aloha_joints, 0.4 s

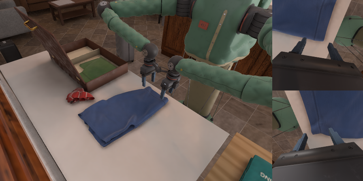R joints 83 50 -103 136 69 -75 -1, 523 -130 78, 7 9 -99, 100 -1 7, 72. L joints 89 34 -108 131 71 -72 10, 524 14 77, 7 -8 -99, -100 0 -7, 72. Torso joints 685. Base. Camera 1146 394 736, -52 -53 -67, -72 69 1
[1.551, 0.594, -1.890, 2.286, 1.241, -1.263, 0.179, 0.66, 1.456, 0.879, -1.803, 2.368, 1.212, -1.311, -0.023, 0.66, 0.685, 0.000, 0.000, 0.000]

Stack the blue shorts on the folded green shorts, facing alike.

[1.538, 0.591, -1.898, 2.281, 1.220, -1.257, 0.176, 0.66, 1.441, 0.879, -1.809, 2.363, 1.194, -1.301, -0.029, 0.66, 0.685, 0.000, 0.000, 0.000]
